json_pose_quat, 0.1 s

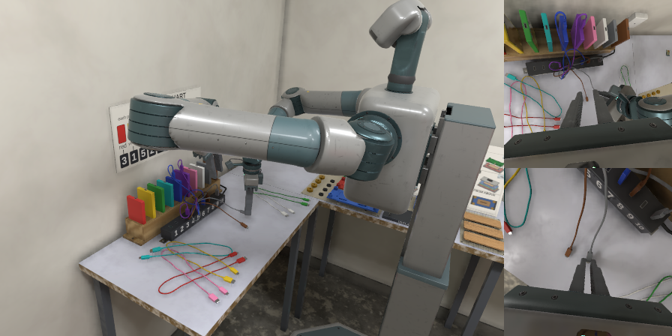R 497 -32 40, 0 3 -100, 54 -84 -2, 12. L 562 93 236, 10 -38 -92, -2 -92 38, 26. Base. Camera -51 961 733, 44 -80 -41, -86 -50 6
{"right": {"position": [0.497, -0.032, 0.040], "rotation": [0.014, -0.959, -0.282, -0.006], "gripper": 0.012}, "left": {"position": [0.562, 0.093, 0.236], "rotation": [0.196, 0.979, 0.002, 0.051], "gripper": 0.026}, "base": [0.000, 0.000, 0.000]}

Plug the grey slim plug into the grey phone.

{"right": {"position": [0.511, -0.041, 0.080], "rotation": [0.115, -0.925, -0.358, -0.045], "gripper": 0.000}, "left": {"position": [0.521, 0.086, 0.234], "rotation": [0.270, 0.963, 0.000, 0.012]}, "base": [0.000, 0.000, 0.001]}
